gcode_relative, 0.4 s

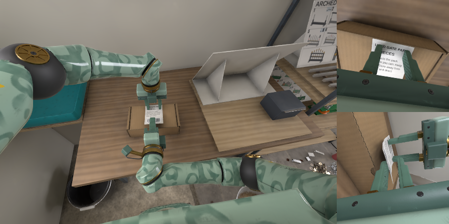R 447 5 96, 98 -8 -21, 21 -1 98, 19. L 540 -7 81, 0 0 -100, -8 -100 0, 40. Base. Head -9 54. Camera 143 -11 586, 58 -9 -81, -15 -99 0

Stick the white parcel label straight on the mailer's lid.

T1 G91 G1 X-20.2 Y-10.3 Z4.5
T2 G91 G1 X0.0 Y0.0 Z0.0 A0.0 B0.0 C0.0 S40.3
